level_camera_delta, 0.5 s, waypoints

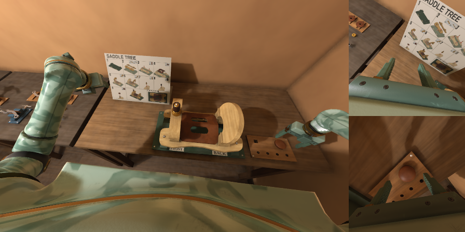R 596 582 225, 0 100 0, 81 0 -59, 85. L -353 379 411, -16 79 60, 96 0 27, 62. Base. Camera 654, 0 84 55, 100 0 0

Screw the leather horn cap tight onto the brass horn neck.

R499546499500500500500 L500500500 B500500500
